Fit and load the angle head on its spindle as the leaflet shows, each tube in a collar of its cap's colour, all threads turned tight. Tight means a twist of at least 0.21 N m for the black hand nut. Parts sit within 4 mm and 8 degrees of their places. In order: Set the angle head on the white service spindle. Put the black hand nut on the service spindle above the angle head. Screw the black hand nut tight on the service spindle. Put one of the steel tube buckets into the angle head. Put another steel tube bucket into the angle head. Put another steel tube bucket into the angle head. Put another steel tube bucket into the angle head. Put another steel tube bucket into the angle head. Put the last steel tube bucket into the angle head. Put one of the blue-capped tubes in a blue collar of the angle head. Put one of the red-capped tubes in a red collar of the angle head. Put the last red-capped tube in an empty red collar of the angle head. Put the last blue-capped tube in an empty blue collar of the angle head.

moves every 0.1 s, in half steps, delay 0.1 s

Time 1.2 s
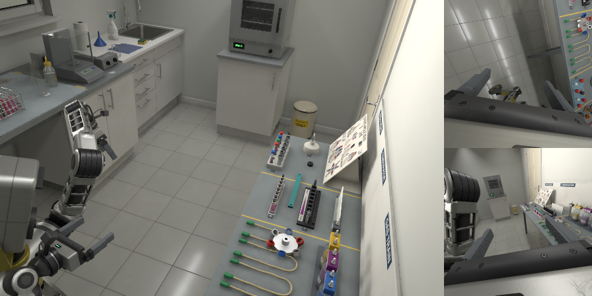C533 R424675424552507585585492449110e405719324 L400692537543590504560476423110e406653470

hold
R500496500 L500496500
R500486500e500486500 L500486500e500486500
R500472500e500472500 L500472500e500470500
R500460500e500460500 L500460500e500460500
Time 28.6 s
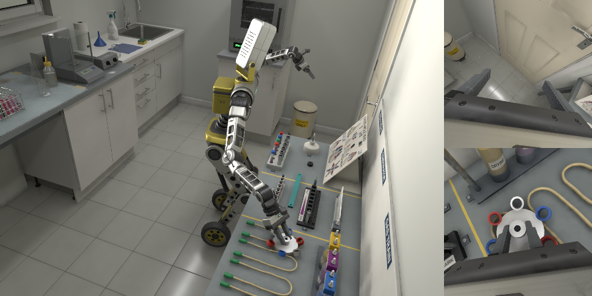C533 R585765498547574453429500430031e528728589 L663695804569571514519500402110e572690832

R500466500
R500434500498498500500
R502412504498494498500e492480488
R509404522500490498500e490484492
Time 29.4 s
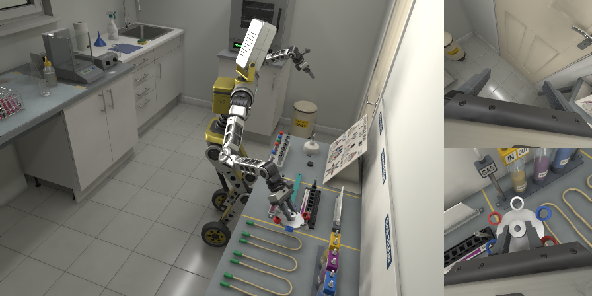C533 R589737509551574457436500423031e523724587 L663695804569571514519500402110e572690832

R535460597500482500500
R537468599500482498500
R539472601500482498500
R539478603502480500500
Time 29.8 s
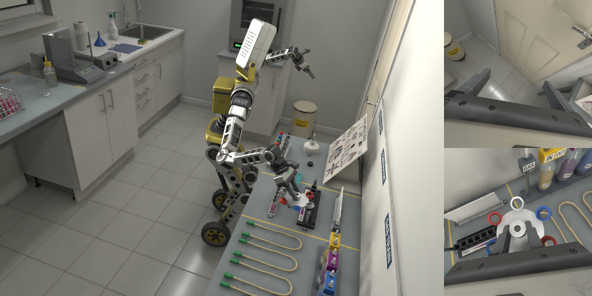C533 R597728530557574464447499415031e520727590 L663695804569571514519500402110e572690832

R539480603502480500500e506512508
R539484603502478500500e510512506
R539486603500478500500
R539488605500478500500
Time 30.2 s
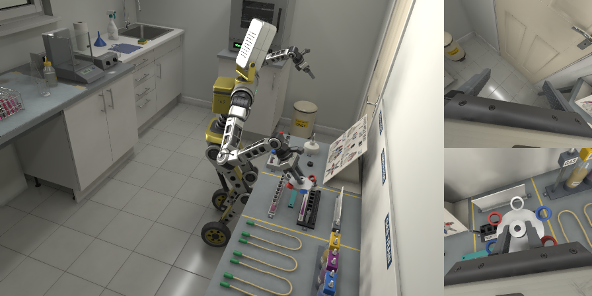C533 R605724553561575473461499408031e521729591 L663695804569571514519500402110e572690832

R539488605502478498500
R539490605502478498500
R539494605500478500500
R539494605500478500500
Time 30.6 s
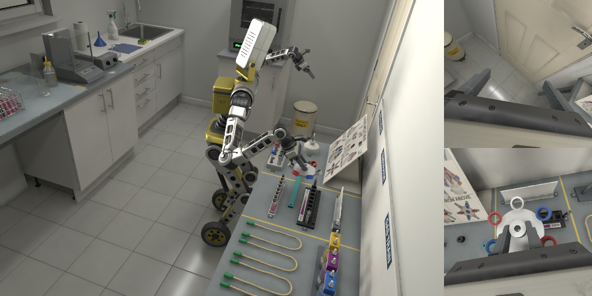C533 R614722576565574484476500403031e523729591 L663695804569571514519500402110e572690832

R539494605500478498500
R539498605502480498500e536488487
R539498603502480500500e544486487
R539498603500480500500e554486489
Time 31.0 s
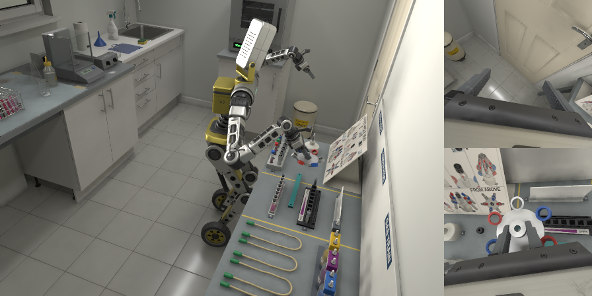C533 R622722599566575494491500400031e529726588 L663695804569571514519500402110e572690832

R539500605500482498500e564494498
R539504605502482498500e574508510
R539504603502482498500e581514522
R539504603500484500500e587522532
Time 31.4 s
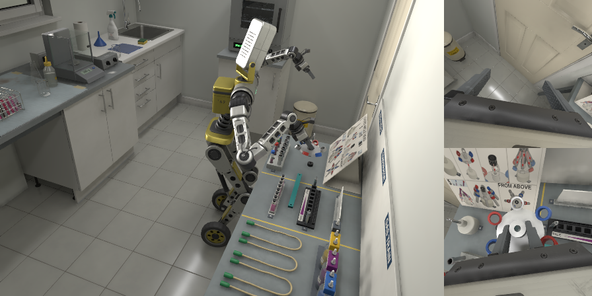C533 R631723622567575503505500400031e543724587 L663695804569571514519500402110e572690832

R537506603500486500500
R535510599502488500500
R532510589502490498500
R524508567500492498500
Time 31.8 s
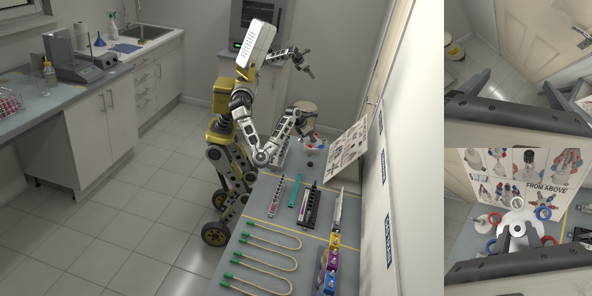C533 R640725646566574510516500401031e566730599 L663695804569571514519500402110e572690832

R515506540
R506502518
hold
hold
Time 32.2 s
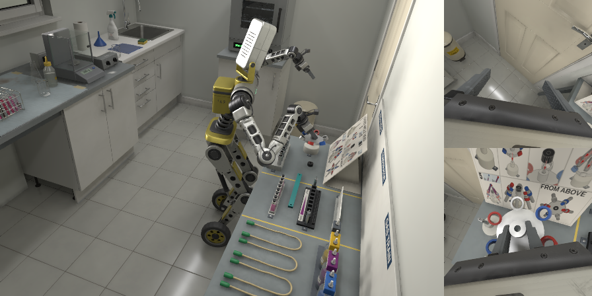C533 R642726651566574511517500402031e570731602 L663695804569571514519500402110e572690832

hold
R504498512500498500500
R509496530
R519494555500496500500e543492527
R526494575502492500500e553484531
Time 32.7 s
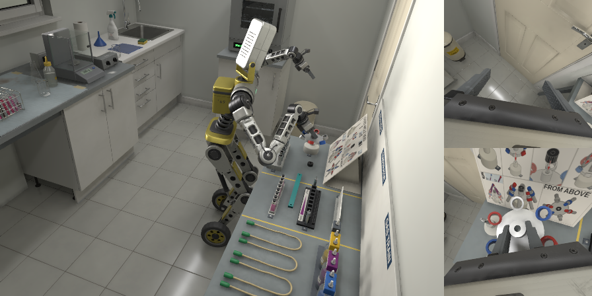C533 R643726654566574512518499402031e572731604 L663695804569571514519500402110e572690832

R530496585502490500500
R530500587502490500500e551486545
R528506583502490500500e545480537
R524512575500492498500e535488537
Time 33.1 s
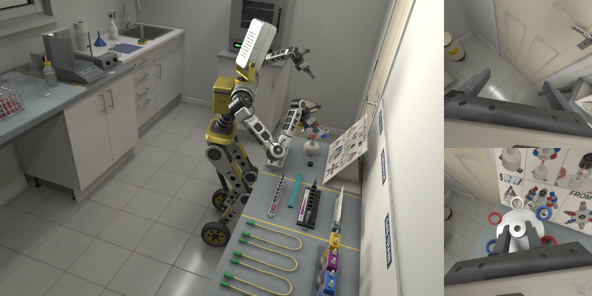C533 R649726672564575517525501403031e584727613 L663695804569571514519500402110e572690832

R517516554
R509518534502498500500
R506518516
R502520504
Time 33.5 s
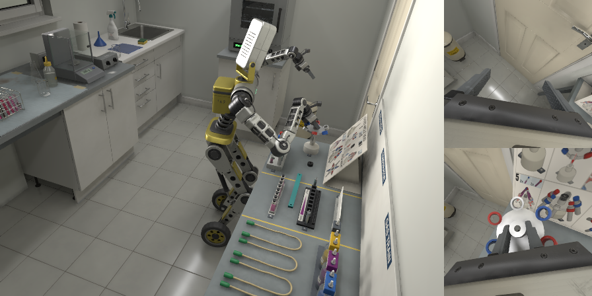C533 R653729685564574519528501404031e589726620 L663695804569571514519500402110e572690832

R500520500
R498518498
R498520500
R500524500
